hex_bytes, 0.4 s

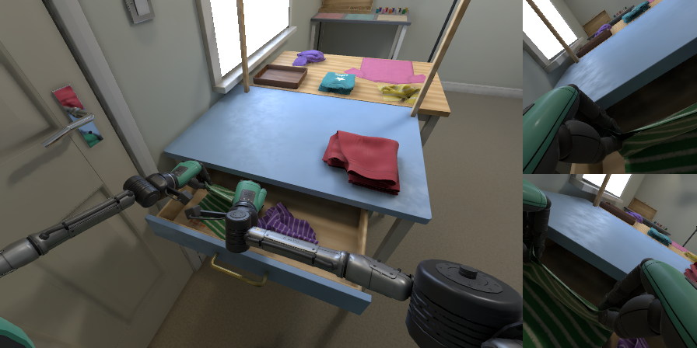R -70 514 424, -11 89 43, 23 -40 89, 0, tips 15 41 125, 20 52 126, 4 50 126, -13 47 122, -28 49 110. L -193 523 506, 25 91 34, -34 41 -85, 0, tips 16 -41 125, 21 -53 126, 4 -49 126, -12 -47 122, -28 -49 109. Base. Head 14 36. Camera 1277, -3 69 72, 100 4 0

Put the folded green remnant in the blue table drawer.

80470688887A7EA847FFF8008008008008008008008008008008008008008008007F48F185A7A57D1842FFF800800800800800800800800800800800800800800800800800800800800
